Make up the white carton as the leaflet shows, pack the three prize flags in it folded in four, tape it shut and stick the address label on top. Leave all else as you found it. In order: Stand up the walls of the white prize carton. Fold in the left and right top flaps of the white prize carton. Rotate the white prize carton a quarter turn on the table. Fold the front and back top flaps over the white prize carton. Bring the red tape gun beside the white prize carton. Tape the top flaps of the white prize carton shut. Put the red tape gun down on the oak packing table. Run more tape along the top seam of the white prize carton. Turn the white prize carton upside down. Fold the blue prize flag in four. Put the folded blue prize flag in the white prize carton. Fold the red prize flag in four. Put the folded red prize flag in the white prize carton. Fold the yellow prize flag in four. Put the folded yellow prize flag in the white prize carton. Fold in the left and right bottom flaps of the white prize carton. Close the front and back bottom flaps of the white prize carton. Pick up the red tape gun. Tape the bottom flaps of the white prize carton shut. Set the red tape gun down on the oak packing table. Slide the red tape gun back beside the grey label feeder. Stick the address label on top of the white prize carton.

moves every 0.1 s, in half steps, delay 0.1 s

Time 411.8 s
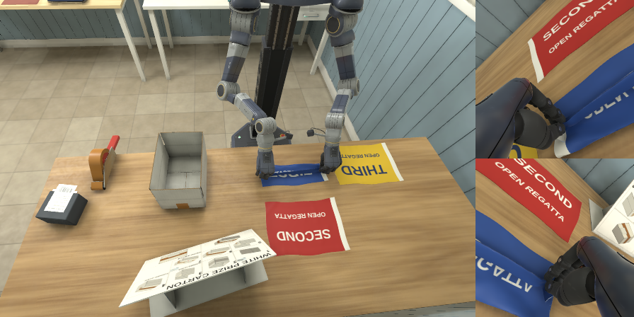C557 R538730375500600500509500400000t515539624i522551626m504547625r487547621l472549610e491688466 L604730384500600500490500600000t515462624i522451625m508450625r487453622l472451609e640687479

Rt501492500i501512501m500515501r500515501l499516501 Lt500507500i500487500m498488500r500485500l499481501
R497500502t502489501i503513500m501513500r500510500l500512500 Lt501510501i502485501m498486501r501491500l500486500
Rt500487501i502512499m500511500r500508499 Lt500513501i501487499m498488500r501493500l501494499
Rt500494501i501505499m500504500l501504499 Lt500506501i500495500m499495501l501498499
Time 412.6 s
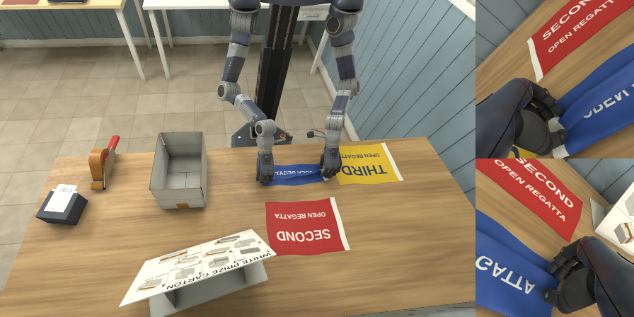C557 R538731374500600500509500400023t515528624i521566625m504565625r487566621l472568609e492688466 L604731383500600500490500600023t515472624i521434625m504434625r488435622l472432609e640687479

R503484470l500501500 L500484470
R501476469 L501478469
R502466476 L502464476
R502454486 L500454487
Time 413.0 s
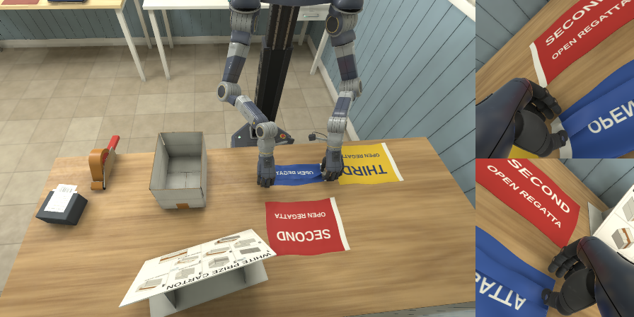C557 R539727367500600500509500400026t515526624i521567625m504567625r487568621l472570609e493684459 L605727376500600500490500600026t515474624i521433625m504433626r488432622l472430609e641683471

R501446504 L500446503
R499444521 L499444521e515490496
R495444539 L498442540
R496448548 L496448548
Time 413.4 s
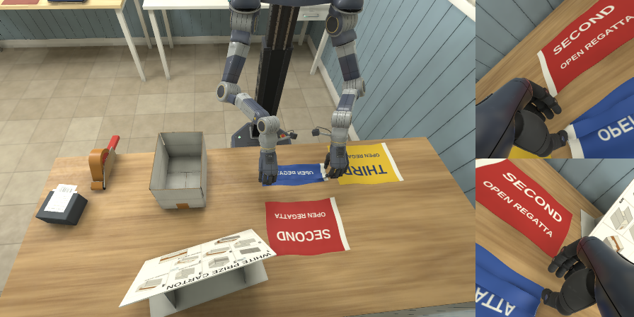C557 R539717368501600500509500400026t515526624i521567625m504567625r487568621l472570609e492683458 L605717377500600500490500600026t515474624i521433625m504433626r488432622l472430609e642681470

R497468532 L497468532
R498490511 L500490513
hold
R500500500
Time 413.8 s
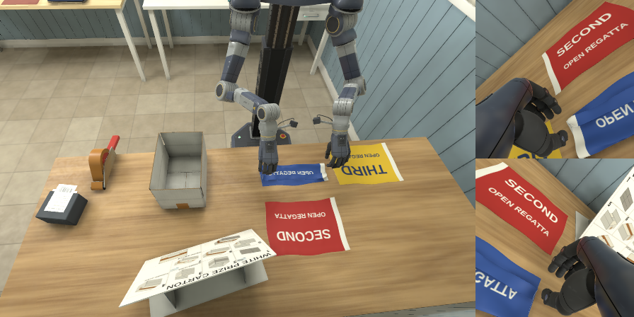C557 R538710374500600500509499400026t515526624i521567625m504567625r487568621l472570609e490684460 L604710384500600499490501600026t515474624i521433625m504433626r488432622l472430609e644682473

hold
hold
R501498504
R501498504 L497498502
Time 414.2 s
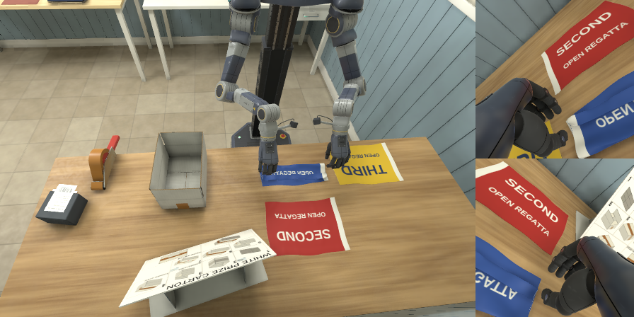C557 R538710374500600500509500400026t515526624i521567625m504567625r487568621l472570609e490684460 L604710383500600500490500600026t515474624i521433625m504433626r488432622l472430609e644682473

L498498501
hold
hold
L500498503
R503510508 L497510502
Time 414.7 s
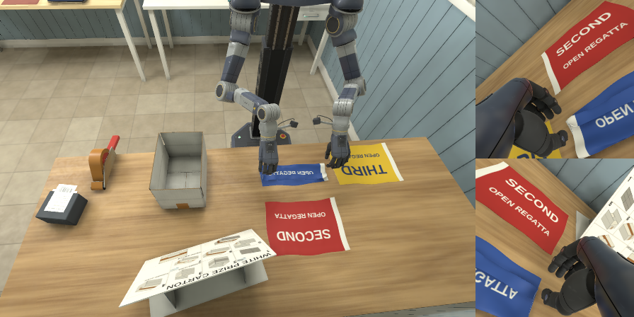C557 R538710374500600500509500400026t515526624i521567625m504567625r487568621l472570609e490684460 L604710383500600500490500600026t515474624i521433625m504433626r488432622l472430609e644682473

R505532514e498508511 L493532500
R506548518 L492548499
R505550519 L492552499
R509550521 L491550502
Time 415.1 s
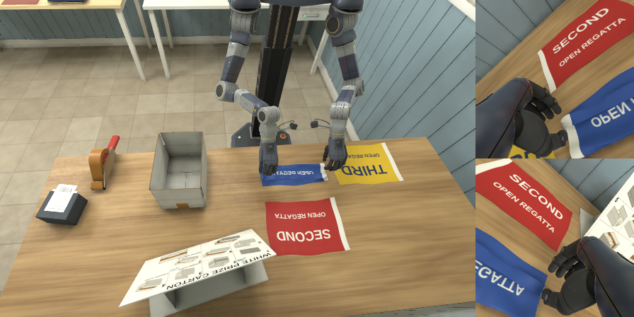C557 R539716377500600500509500400026t515526624i521567625m504567625r487568621l472570609e490686463 L603716383500600500490500600026t515474624i521433625m504433626r488432622l472430609e642684474

R509550521 L493550500
R508552517 L493550500e494504505
R502552509 L496550501
R501540504 L498540501
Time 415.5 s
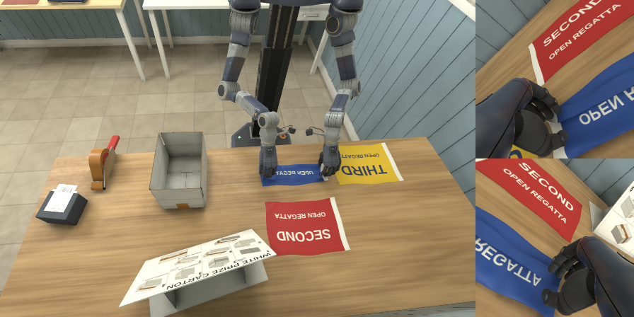C557 R541728380501600500509500400026t515526624i521567625m504567625r487568621l472570609e492690469 L601728383500600500491500600026t515474624i521433625m504433626r488432622l472430609e640686476

R501518504
L500502503
hold
hold
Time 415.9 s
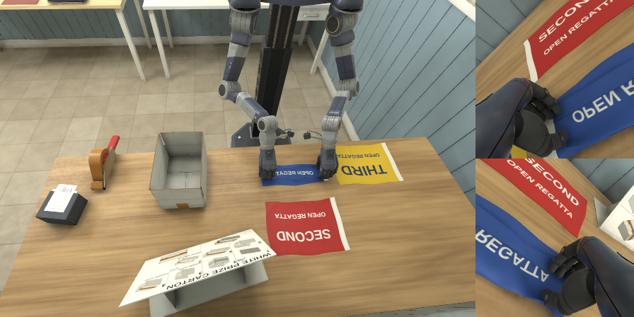C557 R541733381500600499509499400026t515526624i521567625m504567625r487568621l472570609e493691471 L601732383500600499490501600026t515474624i521433625m504433625r488432622l472430609e639687477

Li500499500
Lm501499500
R500500500t500497500i500504500m501505500r500503500l500503500 L500500500t500503500i500495500m501495500r500497500l500497500
R500500497i500505500 L500500497i500495500
R501500494t500494500i500509500m501509501r500506500l500506500 L501500494t500506500i500491500m500491500r500494500l500494500
R500498493i500508500m500508501 L501500494i500492500
R500500493t500492500i500510500m500510501r500506500l500506500 L501500494t500507500i500490500m500490500r500494500l500494500
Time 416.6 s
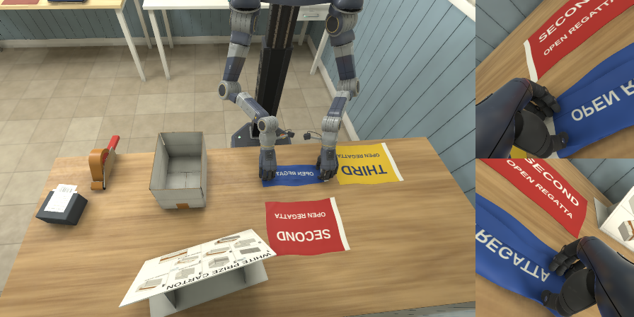C557 R541733380500600500509499400033t515524624i521571625m505571625r487572622l472573609e493691470 L601733382500600500490500600034t515477624i521429625m505428625r488429622l472427609e639686476

R499500496t500492500i500508500m500509500 L501500494i500492500m500492500
R499500496t500489500i500510500m500511500r500506500l500506500 L501500494t500510500i500489500m500490500r500494499l500494500
R501500494t500490500i500504500m499509500 L501500494t500509500
R500500493i500502500m499510500r500506500l501505500 L501500494t501512500i500494500m499491500r500494500l501496500
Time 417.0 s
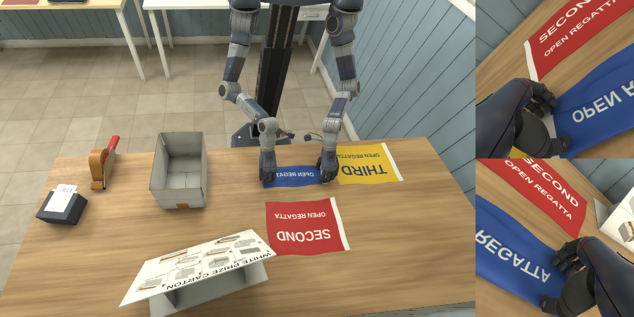C557 R541733378500600500509500400052t515515624i521583625m505581625r487578622l472580610e493690469 L601733380500600500490500600049t515483624i521418625m505419624r488422622l472420609e639685475

R500500493t500498500i500499500l500504500 L501500494t501510500i500501501m499493501l501496500
R501500494t500497500i500502500m500509500r500506500l500506500 L501500494t500512500i500499501m499494501r500494500l501496500
R501500494i500503500 L501498494m500501500
R499500496t500495500i500506500m500508500r500506500l501503499 L499500496t500509499i500496500m501500500r500494500l500496500
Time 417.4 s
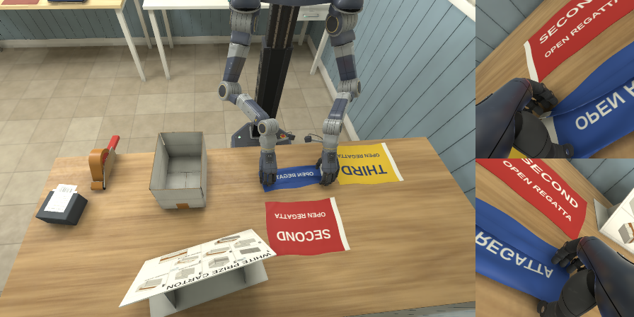C557 R542733377500600500509500400064t515509624i521585625m504590625r487585622l472587609e493689467 L602733378500600500490500600068t516495624i521414626m504409625r488416622l473414609e639685473

R499500496i500506500l500503499 L499500496t500506499
R500500493t500494500i500508500m500508500r500506500l500506498 L501500494t500507499i500495499m500496500r500494500l500495499
R500502493i500506500 L502500493t499505500l500495498
R501502494t500493500i500508499m500506500r500506500l500505498 L500498493t499503500i500494500m500494500r500494500l500493497
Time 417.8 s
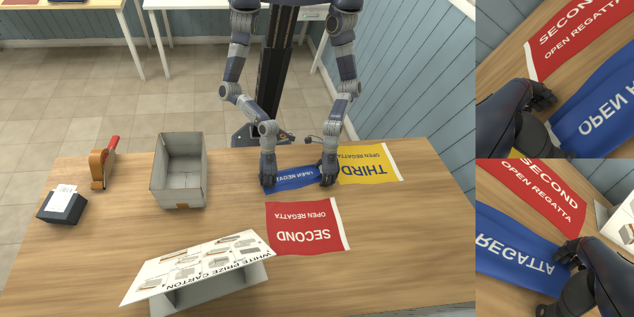C557 R542733375500600500509499400077t515503624i521593625m504597624r487591622l472593608e493688466 L602733377500600500490500600080t516504623i521409626m504409625r487409622l473409609e639684472

R501500494i500506500 L498498494t499498501m500495500
R499500496t500494500i500508499m499505500r500506500l500505498 L499500496t500500501i500494500m500494500r500494500l499493497
R499502496m499504501 L501500494t500500501
R500502497m500502501
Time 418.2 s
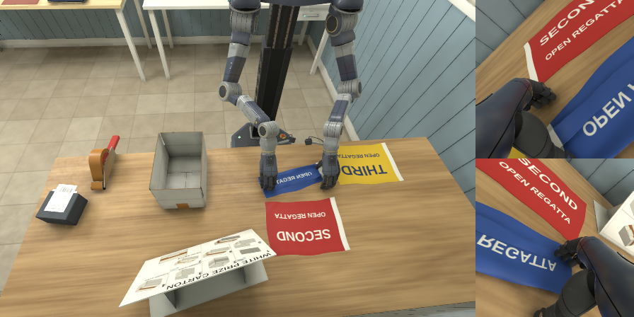C557 R542733373500600500509499400092t515496624i521602625m504603624r487598622l472598606e493688464 L602733375500600500490500600089t515506624i521402625m504402625r487402622l473403606e638683471

Ri500498501m500500501 L500500500
Ri500496501m500499501 Lt500499500
Rm500498501 L500500500
Lt500498500
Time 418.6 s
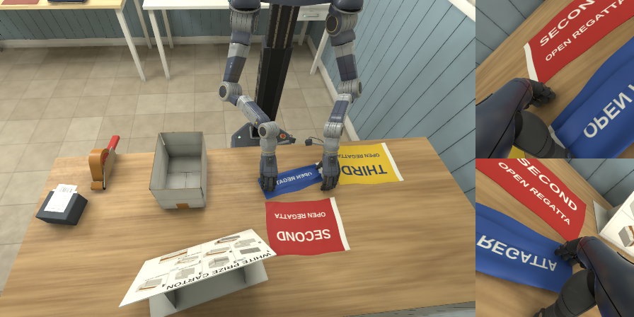C557 R542733373500600499509499400095t515494624i521602625m504604625r487600622l472599605e494687464 L602733375500600500490500600092t515507624i521400625m504400625r487400622l472400605e638683470

Ri500499500m500497500
hold
Rm501496500
R500500503 L500498503
R500492503 L500488503
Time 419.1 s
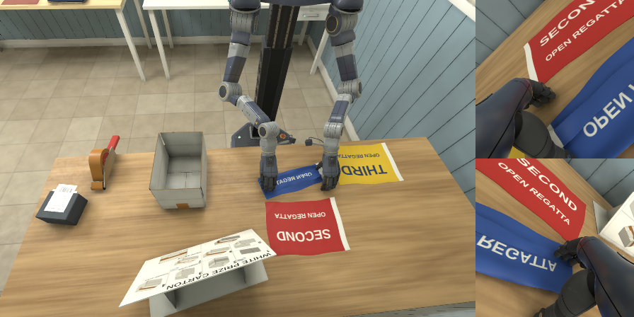C557 R542733373500600499509499400093t515494624i521600625m504603625r487600622l472599605e494687464 L602733374500600500490500600091t515507624i521400625m504400625r487400622l472400605e638683470

R500482503t500504500i500496500m500495500r500497500l500497502 L501476504t500495500i500504500m500504500r500503500l500503501
R498476501t500513500i500487500m500489500r500489500l500489504 L500472510499498498500t500487500i500512500m500512500r500511500l500510504
R496476501500496500500i500487500m500488500r500488500 L499478521500494500500t500488500i500512500m500512500r500512500l500508503
R493484500500492500500t500512500i500488500m500488500r500488500l500492502 L496486528500492500500t500488500i500512500m500512500r500512500l500508503
